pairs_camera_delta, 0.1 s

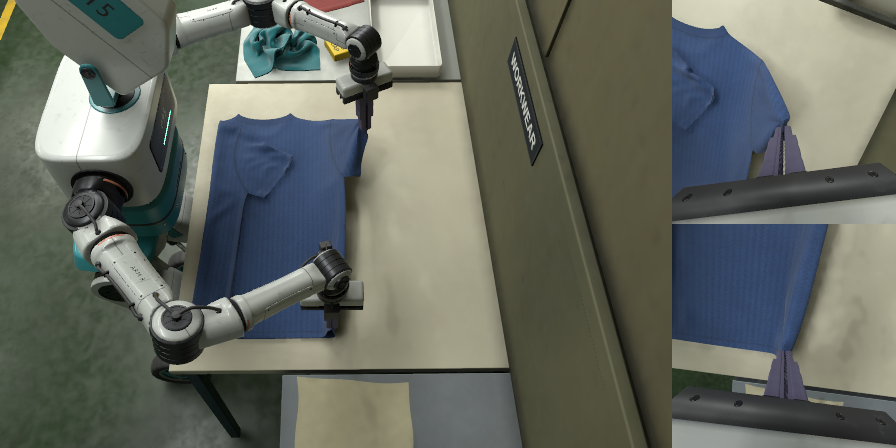R -9 221 1322, 0 52 85, 100 0 1, 2. L 74 -258 1503, 5 55 84, 91 -37 19, 4. Base. Camera 1310, 0 -52 -85

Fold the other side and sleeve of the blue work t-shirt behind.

R: position x=-3 y=-3 z=-5 rotation rx=+0.0 ry=+0.4 rz=-0.3 grip=+1 | L: position x=-9 y=-5 z=-8 rotation rx=+0.5 ry=+0.6 rz=+2.0 grip=+2 | base forward=+0 left=+0 turn_left=+0.0
